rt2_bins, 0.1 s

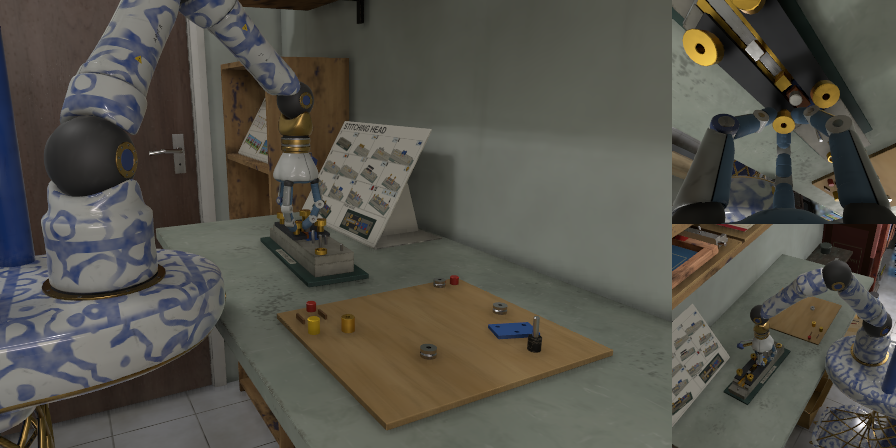R 443 237 84, -2 0 -100, 26 -96 -1, 19, tips 0 -18 146, 15 9 146, -15 8 146. Base. Camera 39 -784 351, 42 87 -24, 90 -44 -1

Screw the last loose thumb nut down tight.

0 128 128 128 128 128 116 247 128 128 128 128 128 128 128 128 128 128 128 128
